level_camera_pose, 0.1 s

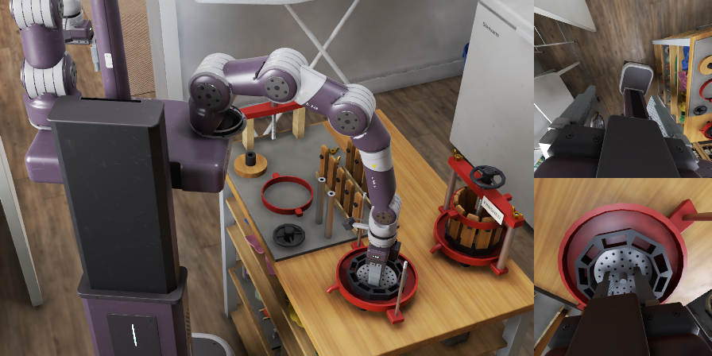R 285 1362 1256, 0 100 0, -34 0 -94, 38. L -496 1022 1692, 0 100 0, 100 0 -8, 94. Base. Camera 1408, 0 64 77, 100 -1 0
R571841564500600500466500406038 L376756673500600500600500492094 B500500500

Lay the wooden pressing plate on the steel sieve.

R571840564500600500466500406038
